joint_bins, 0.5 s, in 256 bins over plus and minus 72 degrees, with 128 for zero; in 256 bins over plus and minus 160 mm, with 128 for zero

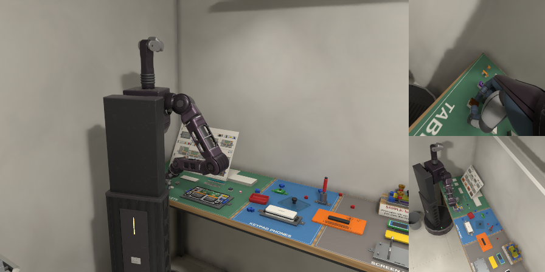R joints -16 38 -53 121 19 -43 -16, 172 -17 -1, 1 4 -100, 34 94 4, 4, tips 14 26 91, 15 49 92, 5 36 62, -8 34 55, -18 32 50. Torso joints 789. Base. Camera -1351 -612 754, 94 23 -27, 24 -97 1

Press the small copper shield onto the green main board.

141 146 121 138 150 127 116 1 129 133 127 129 124 127 128 128 124 128 128 125 128 128 126 128 128 128 128
